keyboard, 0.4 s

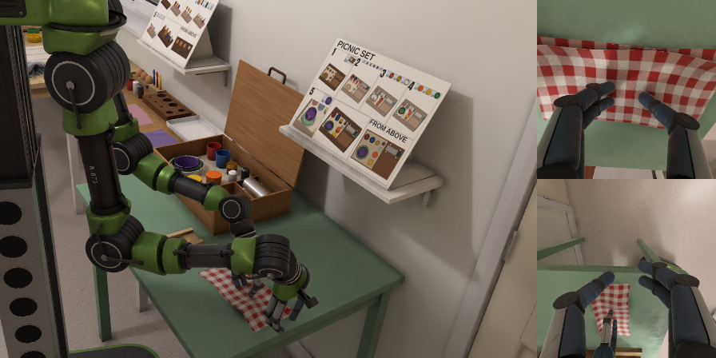R 122 905 928, 0 100 1, -75 1 -67, 32, tips 0 -25 145, 12 24 147, -12 24 146. L 27 1004 1147, 1 100 0, 60 0 -80, 32, tips 0 25 146, 12 -24 147, -12 -24 146. Base. Camera 1027, 4 49 87, 100 -9 0

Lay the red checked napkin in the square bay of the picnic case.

L> f6 s1
